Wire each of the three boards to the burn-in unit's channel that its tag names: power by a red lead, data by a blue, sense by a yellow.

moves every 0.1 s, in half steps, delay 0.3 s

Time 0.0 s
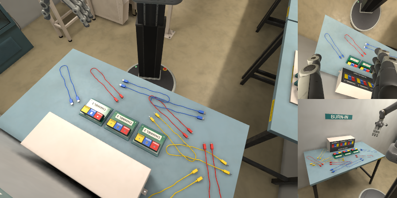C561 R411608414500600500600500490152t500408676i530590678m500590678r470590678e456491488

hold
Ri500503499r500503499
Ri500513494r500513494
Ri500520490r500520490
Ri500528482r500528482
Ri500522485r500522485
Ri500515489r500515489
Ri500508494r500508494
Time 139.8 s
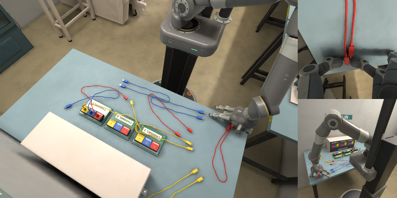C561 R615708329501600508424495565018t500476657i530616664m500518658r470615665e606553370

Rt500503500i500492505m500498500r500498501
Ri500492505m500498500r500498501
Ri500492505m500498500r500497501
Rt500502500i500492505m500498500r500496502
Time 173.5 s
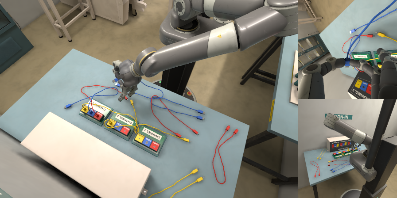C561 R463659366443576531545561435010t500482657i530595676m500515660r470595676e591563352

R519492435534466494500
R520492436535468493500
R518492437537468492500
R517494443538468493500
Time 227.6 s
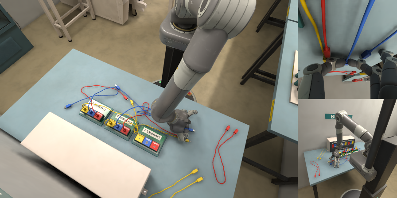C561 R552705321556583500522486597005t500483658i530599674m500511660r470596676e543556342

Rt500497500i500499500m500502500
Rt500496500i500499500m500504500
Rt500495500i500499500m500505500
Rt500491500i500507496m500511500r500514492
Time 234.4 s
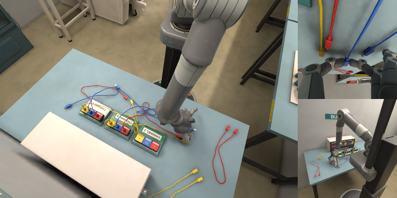C561 R555702321554584502510491599010t500481657i530608670m500514660r470607670e539551345

R500484500t500504498i500499500m500493497r500499501
R500466500t500506497i500495503m500490495r500496502
R498444501i500492505m500490495r500494504
R496428500502502499500t500507497i500492505m500490495r500494504
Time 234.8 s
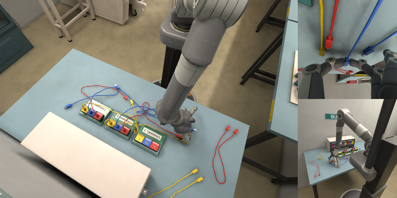C561 R555701321554584502510491599009t500481657i530609668m500513660r470610669e539550346

R487426498504518495500t500508497i500492504m500489495r500493504
R479434496507536493500t500509495m500487493r500496502
R474452495511548491500t500510495i500496502m500484492
R476470496514556489500t500511494i500497501m500482490r500497501
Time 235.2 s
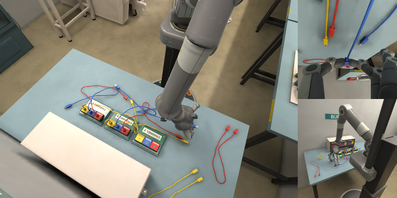C561 R554686321555584500516490598008t500482657i530601674m500513659r470603673e539538353

R476482496515560486500t500513493i500497501m500480489
R476486496515558486500t500514492m500479487r500496502
R476488496517558485500r500496502
R476490496518558484500
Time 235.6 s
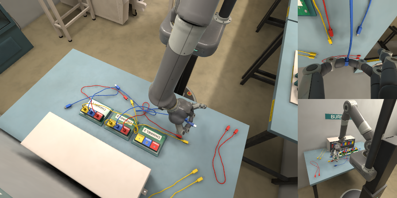C561 R549678319558580484553478582007t500482657i530596676m500512659r470599675e533532360

R474492495518556484500e481494511
R472492496517556482500e483496510
R470494493517558482500e476496510
R467496492516558481500e474496511
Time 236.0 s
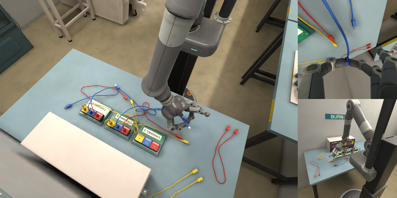C561 R543676318556577469579461547007t500482657i530595676m500512659r470595676e528530363

R464498491516556481500
R464500491515556479500
R459500490514556480500
R454500490512554481500
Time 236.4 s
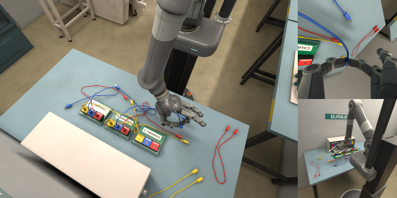C561 R536675316550574455584445503007t500482657i530595676m500512659r470595676e523529365

R452500487511554479500
R452500487510554478500
R454502490510556478500
R457502491509556476500
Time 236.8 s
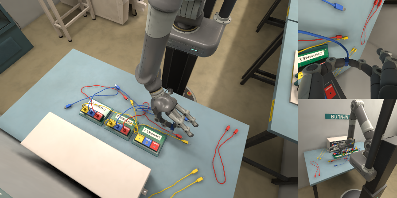C561 R526675313540572443566434464007t500482657i530595676m500512659r470595676e516530368

R460500492506556475500
R464502494504552476500
R477502497503532486500
hold
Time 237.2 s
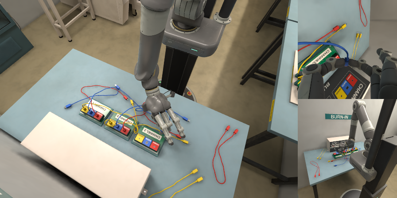C561 R515675310526570433531428437007t500482657i530595676m500512659r470595676e511530370

Rt500513492i500499501m500481489r500499500
Rt500509494i500497501m500486493r500497501
Rt500506496m500491496
Ri500499501r500499500
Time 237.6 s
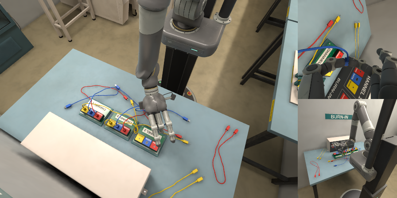C561 R513676310521569431517428433007t500482657i530594676m500512659r470594677e509530370

Ri500501500r500501500
Rt500507496i500502500
R497500499501504497500e504500495
R486500499502524487500
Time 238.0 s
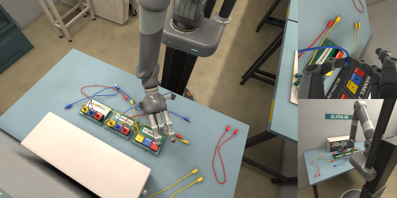C561 R513676310521569431518428433008t500482657i530593677m500512660r470593677e509530370

R475502497503546477500
R469502500501554471500t500508496i500500499m500490495r500500499
R472502501501556471500t500509495m500487493
R476502503501556471500t500511494m500485492r500501499
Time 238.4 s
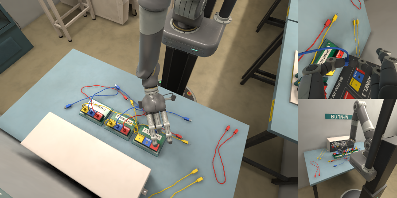C561 R509676309514569429498428431008t500482657i530594677m500512660r470594677e508531370

R481502507498556471500t500512493m500483490
R485502509496554470500t500513492m500481489
R488504512494554471500t500515492m500477486e494508494
R491504512492554472500
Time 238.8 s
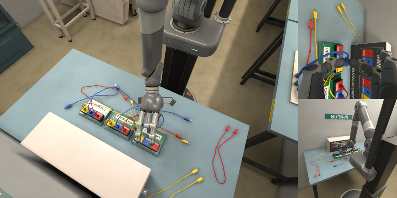C561 R503676310496567426448435444007t500482657i530594676m500512660r470594676e505532372

R497504514490554471500
R497506514488554472500
R496506512486554473500
R498508508482554474500
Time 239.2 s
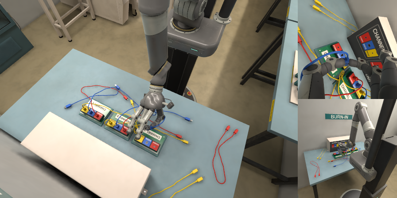C561 R501677313482565426420447472006t500482657i530594676m500512660r470595676e502534371

R500508507477552474500
R497510507472550477500
R496514505470546481500
R498520497471538487500e477580458
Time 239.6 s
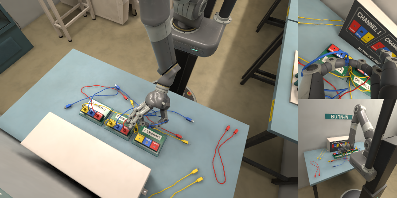C561 R500679315466561428408465514006t500483657i530594676m500512660r470595676e498541366

R498524492476528491500
R500524488485514495500
R497520488t500513493i500500501m500479488r500499501
R498512492498500501500t500510495i500498501m500484491r500497501
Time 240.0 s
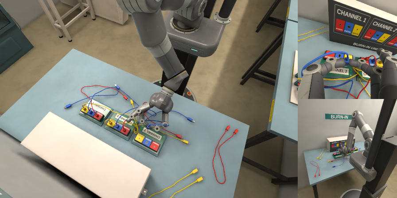C561 R499682315451551429414482547006t500483657i530594676m500512660r470595676e492558359

Rt500507497i500497502m500489495
Ri500498501r500499500
Ri500501500m500488494
Rr500502500
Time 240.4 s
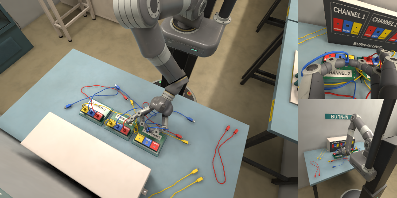C561 R499685313450549429414484549007t500482658i530593677m500512660r470592677e491562357

hold
hold
R499502487
R498504473
R499506463502500499500
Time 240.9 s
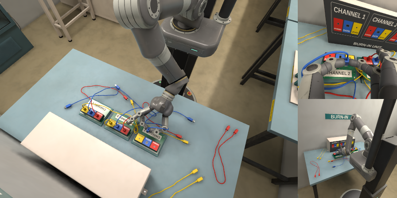C561 R499685313450549429414483549007t500482658i530594677m500512660r470594677e491562357

R499508461503500498500
R499508463t500508496m500487493r500501499
R498510471t500510495i500501499m500485492
R499514482t500509495i500499500m500486492r500500499
